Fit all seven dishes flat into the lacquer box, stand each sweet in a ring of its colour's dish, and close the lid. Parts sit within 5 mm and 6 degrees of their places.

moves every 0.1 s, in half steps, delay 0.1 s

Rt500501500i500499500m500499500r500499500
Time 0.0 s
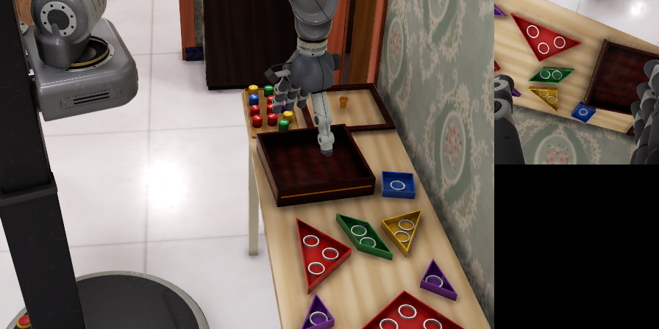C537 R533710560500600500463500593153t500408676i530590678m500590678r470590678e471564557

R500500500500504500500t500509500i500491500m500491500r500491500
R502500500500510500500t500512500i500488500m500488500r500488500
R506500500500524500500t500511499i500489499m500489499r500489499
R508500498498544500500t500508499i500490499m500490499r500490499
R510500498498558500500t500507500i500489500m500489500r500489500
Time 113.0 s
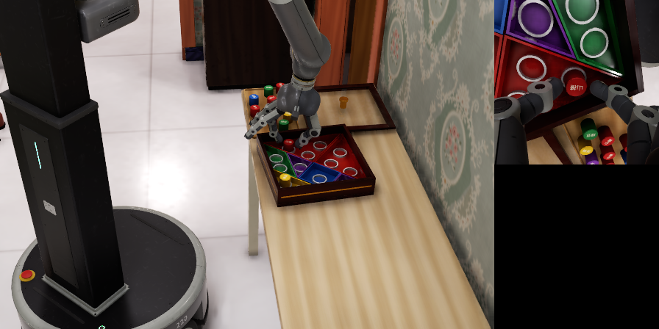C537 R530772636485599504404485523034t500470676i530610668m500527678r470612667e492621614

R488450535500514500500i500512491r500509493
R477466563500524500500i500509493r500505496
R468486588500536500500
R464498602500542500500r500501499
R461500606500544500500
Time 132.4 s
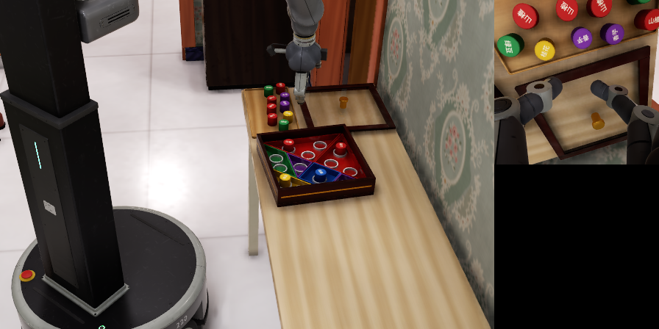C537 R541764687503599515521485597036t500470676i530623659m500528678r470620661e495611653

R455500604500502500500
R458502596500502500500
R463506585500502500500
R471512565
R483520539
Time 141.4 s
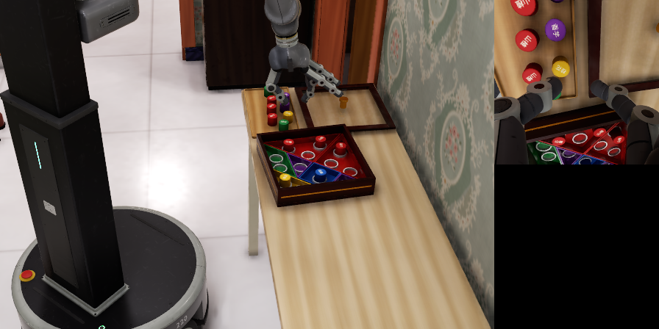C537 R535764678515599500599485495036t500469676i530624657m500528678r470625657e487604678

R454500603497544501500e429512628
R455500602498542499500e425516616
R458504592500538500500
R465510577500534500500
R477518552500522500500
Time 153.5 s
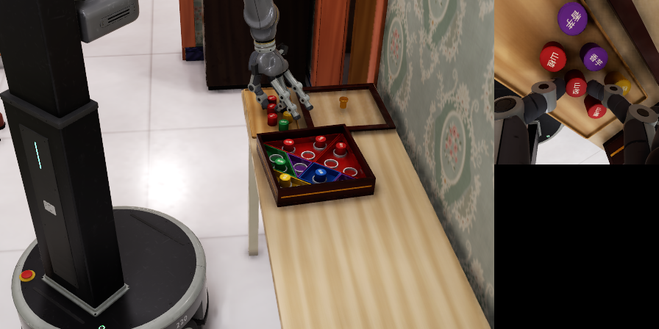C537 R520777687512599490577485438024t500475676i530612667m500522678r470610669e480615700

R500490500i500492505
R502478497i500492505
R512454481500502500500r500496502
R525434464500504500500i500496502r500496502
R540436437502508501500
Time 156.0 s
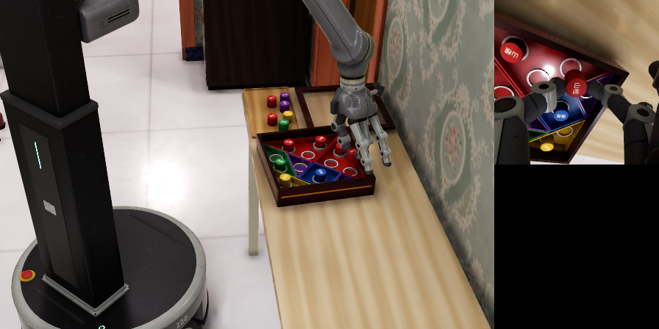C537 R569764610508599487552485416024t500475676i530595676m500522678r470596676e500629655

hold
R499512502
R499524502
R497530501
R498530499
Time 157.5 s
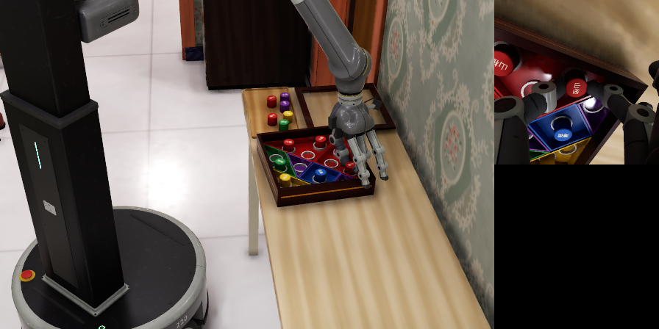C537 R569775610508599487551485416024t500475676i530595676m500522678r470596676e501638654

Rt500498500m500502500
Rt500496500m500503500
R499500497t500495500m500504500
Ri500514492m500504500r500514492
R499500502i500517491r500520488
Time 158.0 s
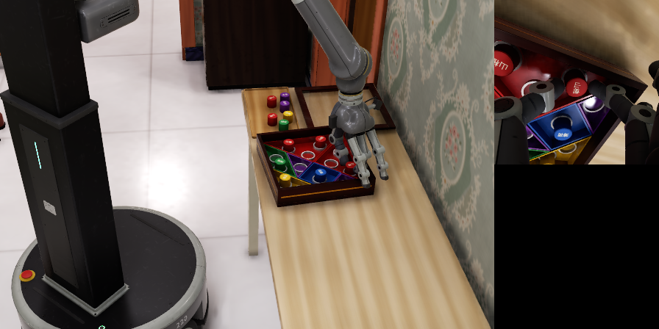C537 R569774610507599487551485416031t500472676i530595676m500526678r470596676e501638654

R499498502t500499500i500517490m500501500r500520487
R500488504i500515490r500514490
R497474508t500501500i500514490r500510492
R488458530r500507494e494458532
R477450554i500506495e486440553
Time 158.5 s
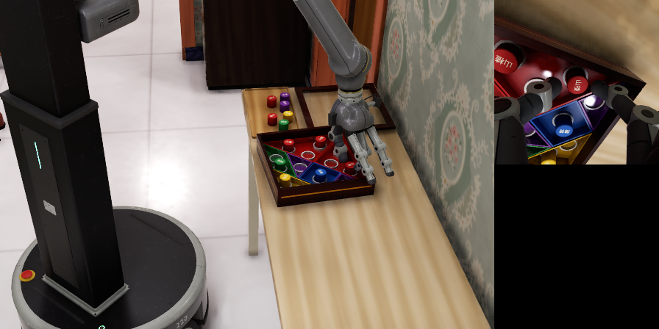C537 R568772611508599487551485416036t500469676i530618662m500528678r470620661e500635655

R466464583e480442565
R459486599e477458573
R455498609i500501499r500501499e474470578
R457498610e471476579
R455500609e468478577
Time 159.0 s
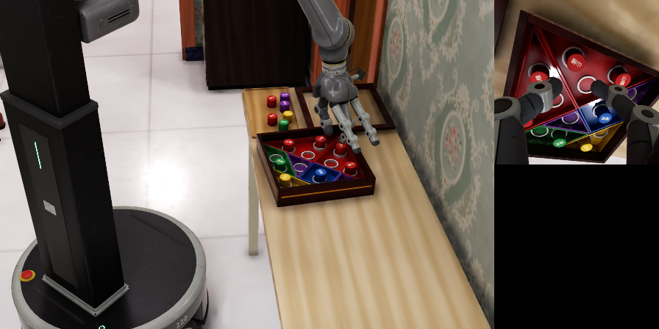C537 R559764634508599487551485416035t500470676i530624657m500528678r470624657e495622672

R455500609e466484576
R454502610e461488577
R456500611
R456500611
R455500609
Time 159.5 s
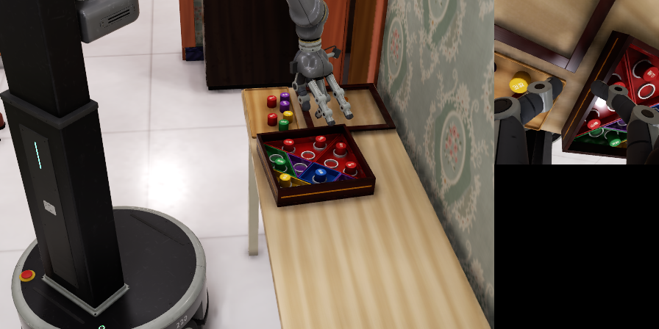C537 R546764665508599487551485416035t500470676i530625657m500528678r470625657e485617694

R455500609
R456500607
R459504599
R464508586
R478516557
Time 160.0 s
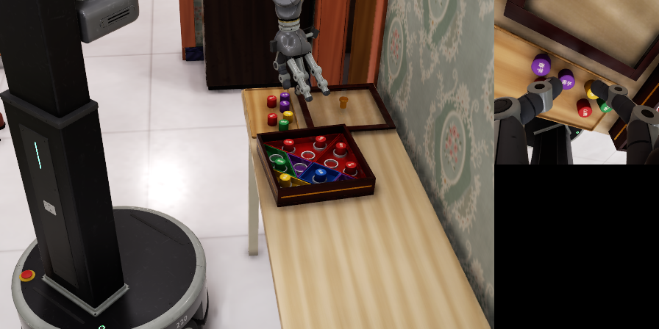C537 R534764694508599487551485416035t500470676i530625657m500528678r470625657e470617713

R488522530
R496516510
hold
hold
hold
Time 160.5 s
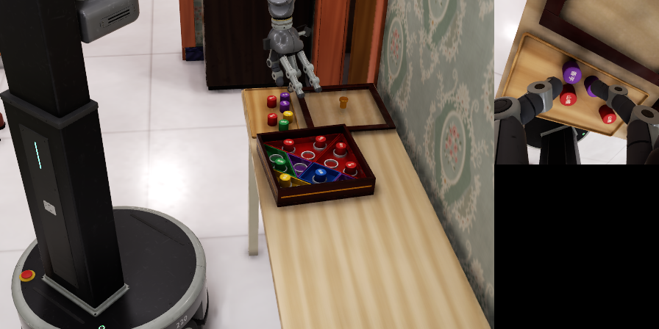C537 R531768703507599487551485416035t500470676i530625657m500528678r470625657e466621718

R500512500
R500526500
R500534500
R500534500
R500526500
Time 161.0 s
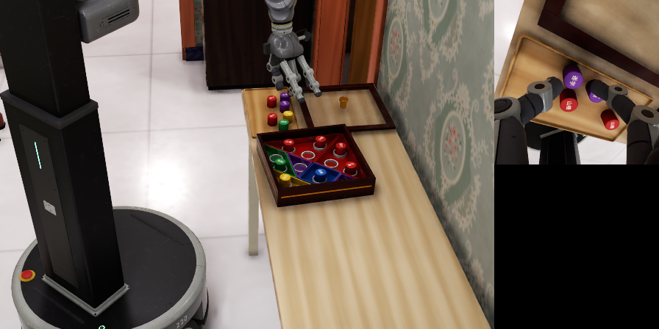C537 R531773703507599487552485416035t500470676i530625657m500528678r470625657e468625718

R501516498
R500508500
R500502500
hold
hold
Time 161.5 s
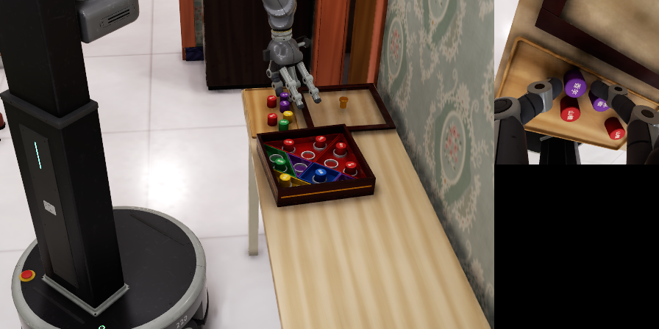C537 R531777703507599487551485416035t500470676i530625657m500528678r470625657e469628718

Rt500505500m500494500
hold
Rt500505500m500494500
Rt500505500m500494500
Rt500503499i500499501m500495498r500499501
Rt500506498i500495504m500490496r500495504
Rt500509496i500493506m500485494r500493506
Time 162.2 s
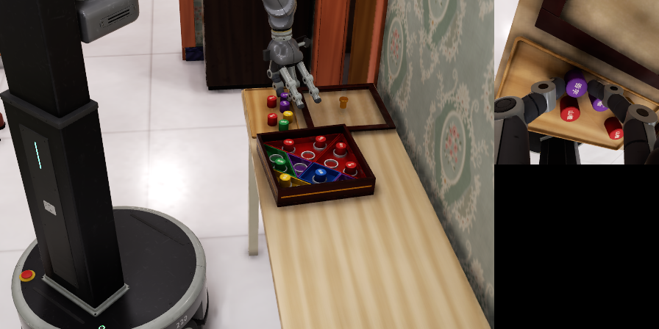C537 R531777703507599487551485416026t500474676i530625657m500523679r470625657e469628717

Rt500510496i500493506r500492506
R499500502t500511496i500492506m500485495r500492506
Rt500510497i500492506r500492506
Ri500492506r500492505
Ri500492505r500492505
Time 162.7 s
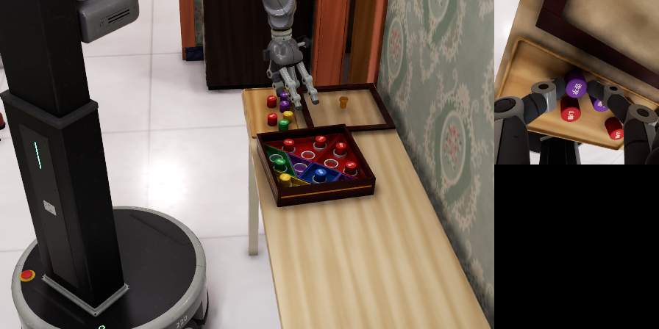C537 R531777703507599487552485416024t500475676i530614665m500522678r470614665e469628718

Ri500492505r500492505
R501492498i500492505r500492505
R499482497i500492504r500492505
R501462484i500494503r500491504
R503436457500498500500
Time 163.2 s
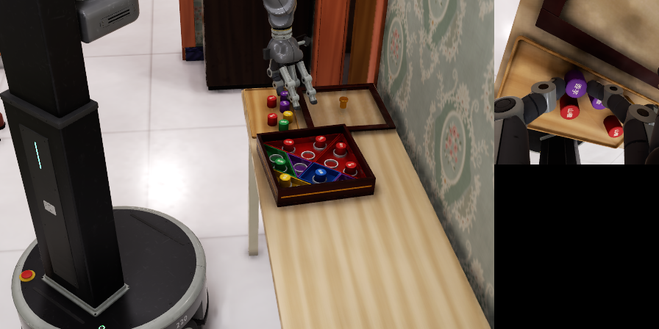C537 R531775703508599487551485416024t500475676i530603673m500522678r470602673e468626717

R507430426i500496502r500495502
R506446400
R506470386500498500500
R507488381
R507498381499498502500
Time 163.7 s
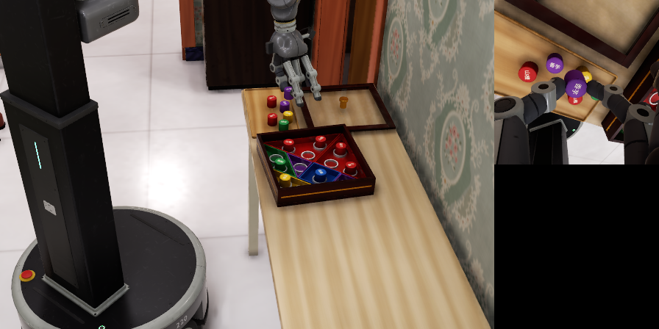C537 R532761681509599488553485416024t500475676i530596676m500522678r470595676e475610704

R507500381
R507500381500498500500
R508500379
R507500377
R508498379500498500500
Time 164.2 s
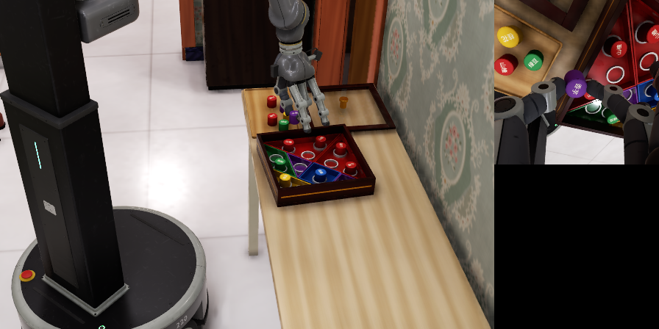C537 R534761647508599488555485418024t500475676i530596676m500522678r470595676e487605679

R507498384
R505500394
R504504419500500500500
R504512453
R501514479
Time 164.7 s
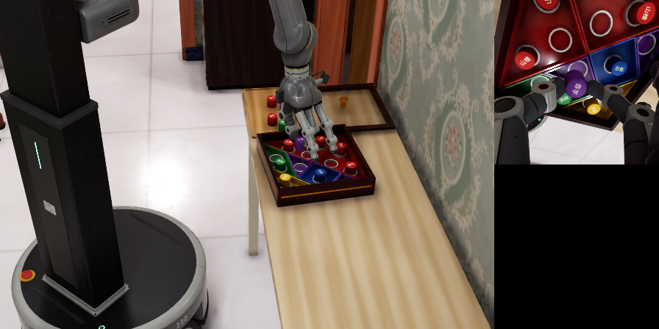C537 R536761618508599488556485418024t500475676i530596676m500522678r470595676e493606654

hold
hold
hold
R500500500
R500502500
R500512500500502500500
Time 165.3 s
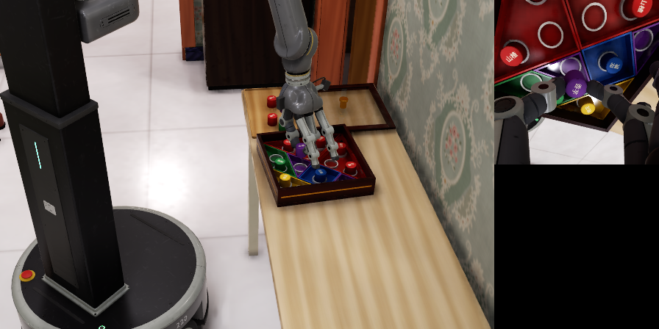C537 R536763615508599488556485418024t500475676i530596676m500522678r470595676e494607652

R500522500500504500500
R500528500500506500500
R500532500500506500500
R500530500
R499528502
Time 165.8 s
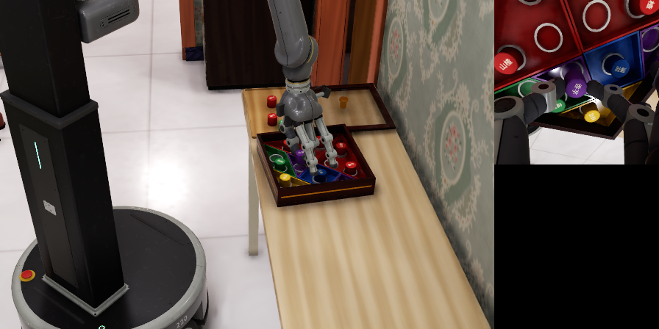C537 R536769615508599488552485416024t500475676i530596676m500522678r470595676e496613652

R502518501
R500512500
hold
hold
hold
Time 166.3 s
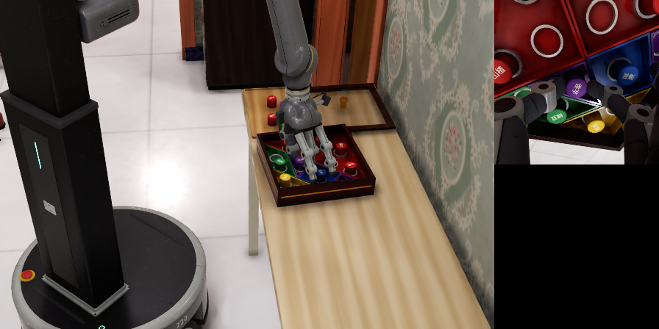C537 R536774615508599488552485416024t500475676i530596676m500522678r470595676e497617651

hold
Rt500505499i500499500m500493498
R500498500t500501500i500501500m500499500
Rt500499500i500501500m500501500
Rt500497500m500503500
Rt500496500i500499500m500503500
hold
Rm500502500
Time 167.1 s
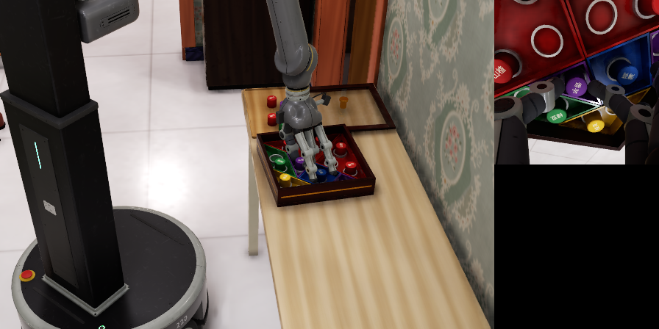C537 R536774615508599488552485416030t500472676i530596676m500525678r470595676e497616651

R499498502
R498488503
R499476509500502500500t500499499
R495460530500508500500i500511494m500501500r500511494
R490454557500512500500i500517491r500520489
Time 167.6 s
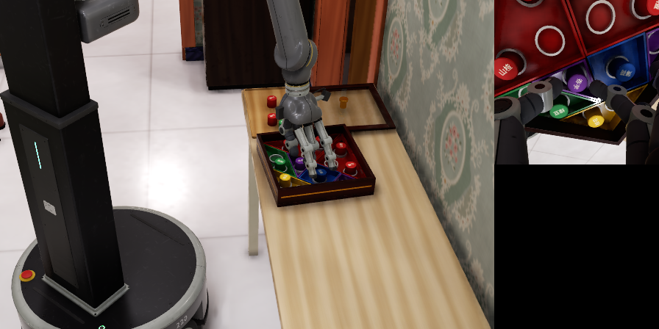C537 R536770617508599488551485415034t500470676i530596676m500527678r470595676e496614652

R484468585500516500500t500500501i500519488
R480488603499522502500t500500501i500516489r500515491
R480498610499524502500i500512491r500512491
R479500615500524500500i500509493r500509492
R478500614500524500500i500505495r500506495
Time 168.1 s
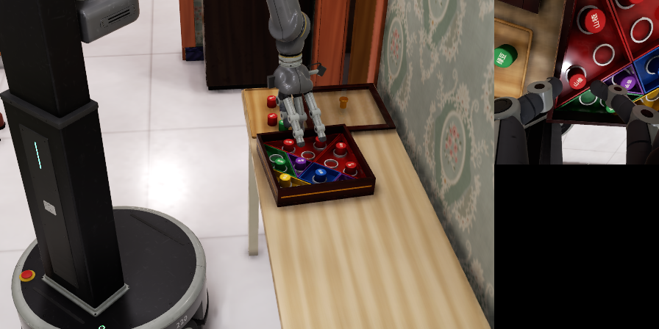C537 R531764643505599487534486407035t500470676i530621660m500527678r470620661e490609676

R478500614499524502500r500504497
R479502615499524502500
R479502615500522500500i500502499
R481500613500522500500
R482500611500522500500
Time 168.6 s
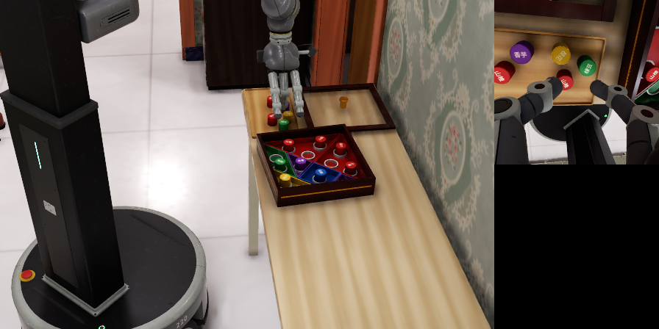C537 R525764675502599485511485402035t500470676i530625656m500527678r470624658e475614706

R480504603500522500500r500501499
R484508589500518500500
R490516557500512500500
R495522530
R499514509502502501500r500502498
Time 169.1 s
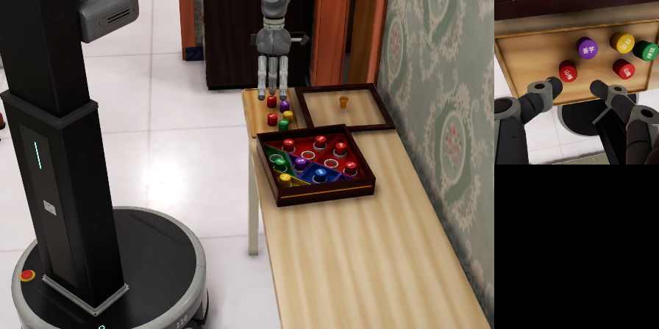C537 R521767698499599484495484401035t500470676i530625657m500527678r470623658e461621722

R499504502
hold
hold
R501514498
R501528498
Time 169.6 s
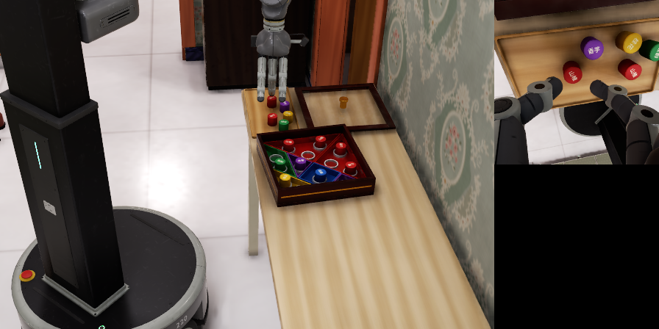C537 R521768698499599485494485401035t500470676i530625657m500527678r470623659e461623723

R501532498
R501532498
R500526500
R500516500
R498508499
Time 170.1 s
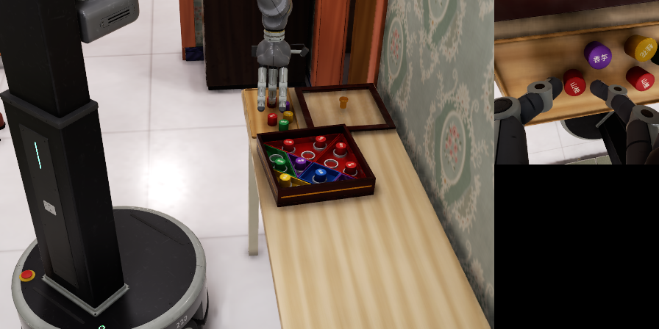C537 R521776698499599485494485401035t500470676i530625657m500527678r470623659e463629722

R500502500
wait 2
Rt500505500m500495500r500502498
Rt500506500m500494500
hold
Rt500506500m500494500
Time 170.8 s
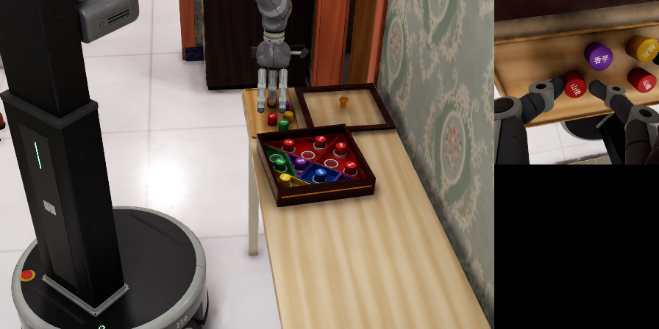C537 R521777698499599485494485401029t500473676i530625657m500524678r470622659e464630722

Rt500503499i500499501m500495498
Rt500506497i500497503m500490496r500499500
Rt500509496i500493506m500485494r500496504
Rt500510496i500491507m500485494r500493506
Rt500510497i500492507m500485495r500493505
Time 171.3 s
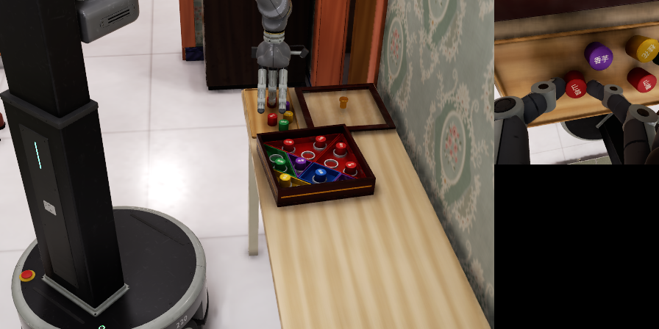C537 R521777698499599485494485401024t500475676i530621661m500522678r470618663e464630722

Ri500492506r500493505
Ri500492505r500493505
Ri500492505r500493505
Ri500492505r500494504
R500498500i500492505r500498501
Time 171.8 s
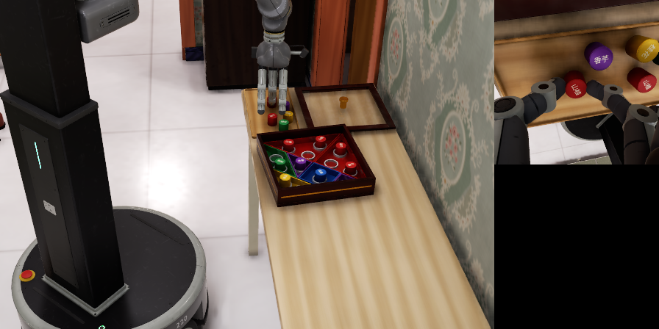C537 R521777698499599485494485401024t500475676i530608670m500522678r470608670e464630722

R500490500i500492505m500486495r500501499
R502476494r500499500
R507448474500498500500r500497502
R516428449500494500500
R525436419500492500500r500496502
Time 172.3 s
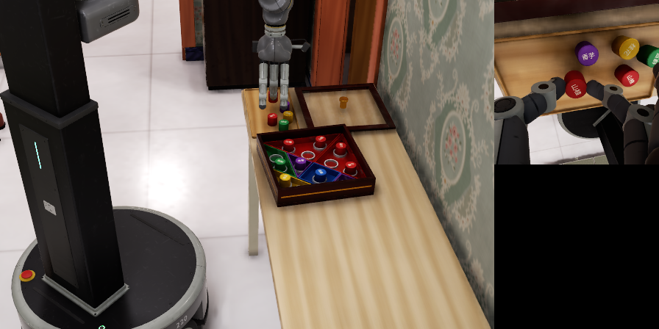C537 R522769694500599485496485401024t500475676i530599675m500522678r470605672e463625721

R532458397500490500500r500499500
R534480389500488500500
R536494388499488502500i500500499r500498501
R536500388499488502500t500510497r500496502
R536500388500488500500
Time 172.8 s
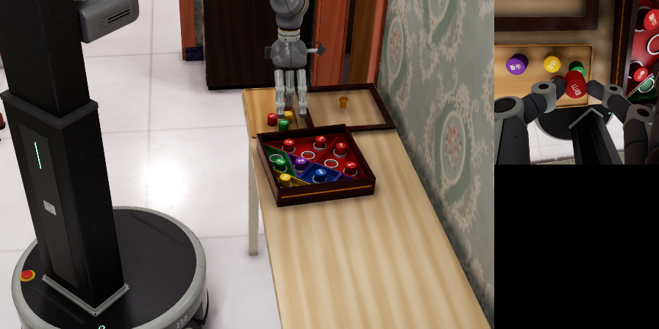C537 R531761666501599485506485401024t500475676i530599675m500522678r470602673e476614705

R534498387500488500500i500496501r500497501
R535498389500488500500
R533500395499490497500r500497501
R527504408499492497500
R519510441500494500500
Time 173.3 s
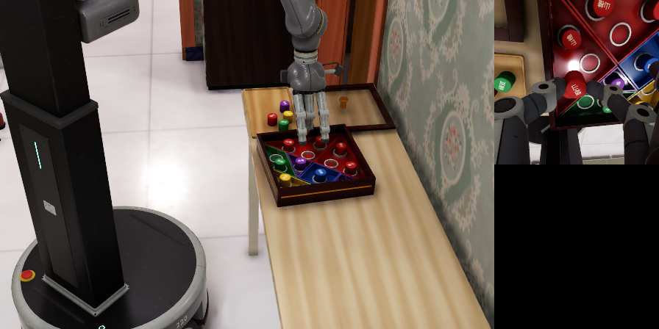C537 R541761635503599486517485403024t500475676i530595676m500522678r470597675e489614683

R509516470500496500500
R504512490
hold
hold
hold
R500500500
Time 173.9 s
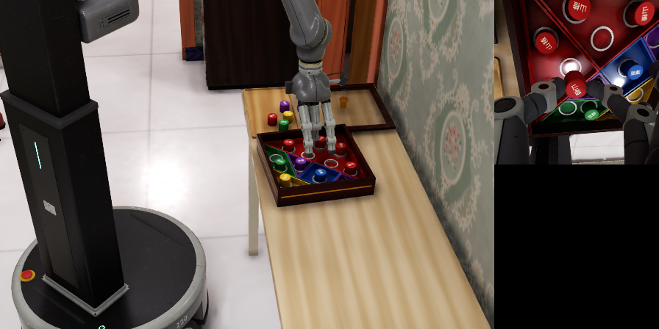C537 R543764629503599486520485403024t500475676i530595676m500522678r470596676e493617675

R500506500
R500516500
R500526500
R500532500
R500532500
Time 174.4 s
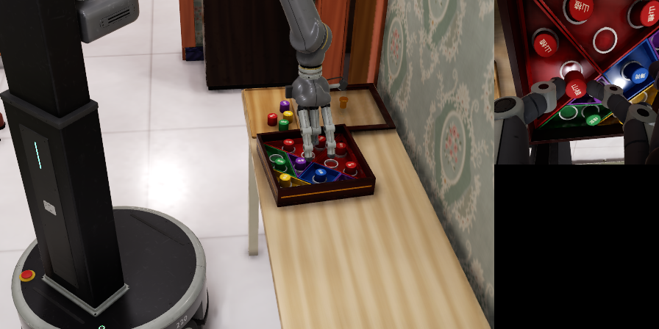C537 R543768629503599486520485403024t500475676i530595676m500522678r470596676e494619675

R500528500
R500522500
R500516500
R500508500
R500502500
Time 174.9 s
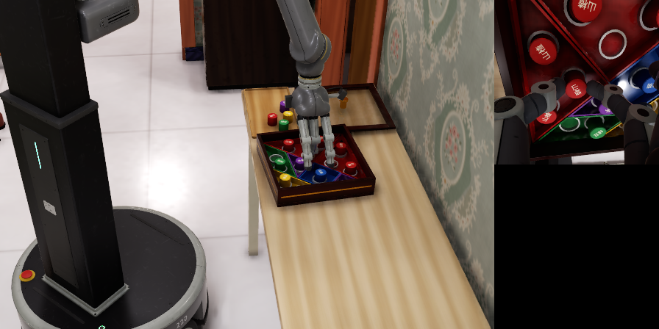C537 R543774629503599486520485403024t500475676i530595676m500522678r470596676e495625674

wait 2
Rt500505498m500493498
R500498500t500499500m500499500
Rt500498500m500501500
Rt500497500m500503500
Rt500497500m500504500
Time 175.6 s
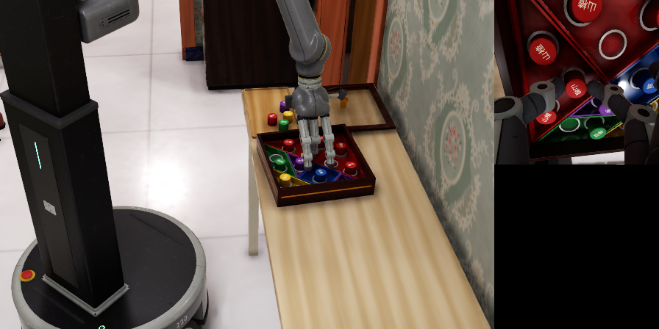C537 R543774629503599486520485403027t500473676i530595676m500523678r470596676e495625674

Rt500497500i500502499r500502499
Rt500498500i500510495r500510495
R500498500i500519490m500502500r500518489
R499486502500498500500i500518490r500519488
R496474510500496500500i500515490r500518488
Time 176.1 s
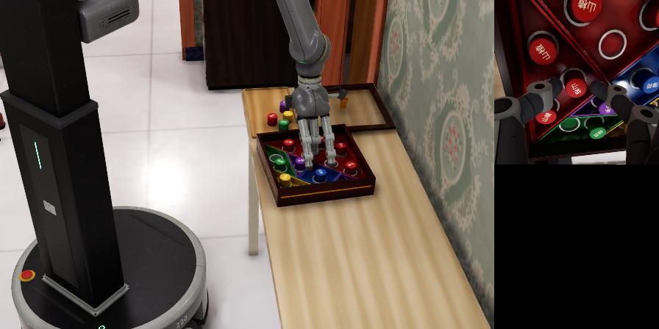C537 R543774629503599486520485403034t500470676i530608669m500527678r470608669e495625674

R492458535500484500500i500513491r500513491
R485452561500470500500i500510492
R478466590500458500500r500503497
R472488608499450502500
R472498615499446502500i500502499
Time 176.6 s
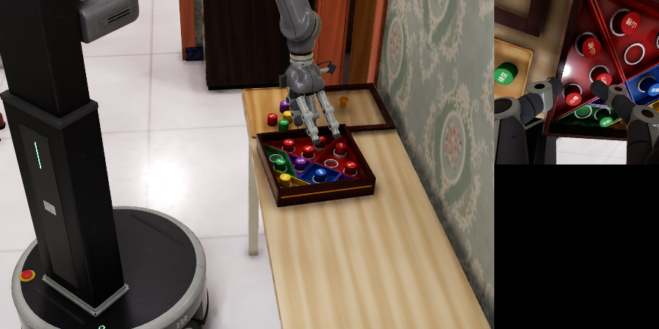C537 R539764645507599487545485412035t500470676i530623658m500528678r470623658e490613679

R472500615500446500500r500501499
R473502606500448500500
R477508592500456500500
R485516564502470501500
R493522533502484501500
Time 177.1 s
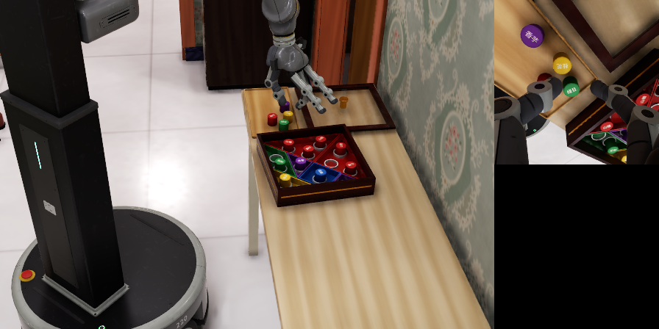C537 R532765674513599491580484442035t500470676i530625657m500528678r470624657e483607689

R497514512
R499504502
hold
hold
R500514500
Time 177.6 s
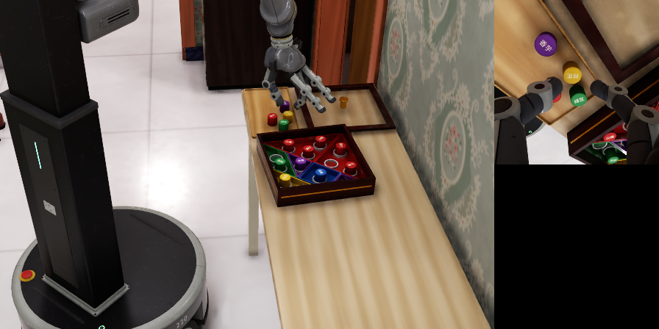C537 R532768676513599492583485446035t500470676i530625657m500528678r470624657e484609690

R500526500
R500534500
R502532501
R500526500
R499516497
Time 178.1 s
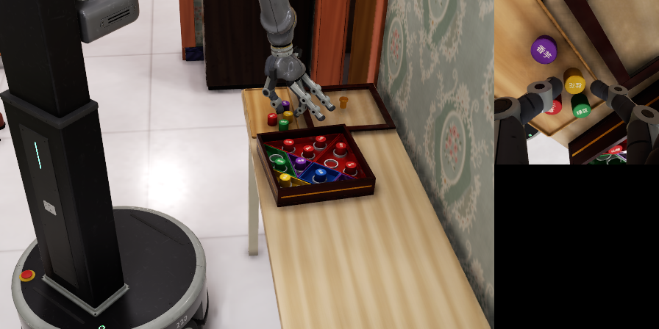C537 R532775677512599492582485445035t500470676i530625657m500528678r470624657e486615690

R501508498
R502502501500500500500
hold
hold
Rt500504500m500496500
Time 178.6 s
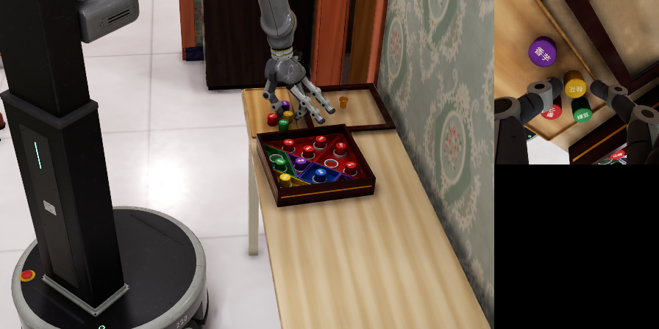C537 R532777676512599492582485445035t500470676i530625657m500528678r470624657e487617690

Rt500505500m500495500
Rt500505500m500495500
Rt500505500m500495500
Rt500501500m500498500
Rt500504498i500497502m500493497r500498502
Rt500508497i500493506m500487495r500493506
Rt500510496i500493506m500485494
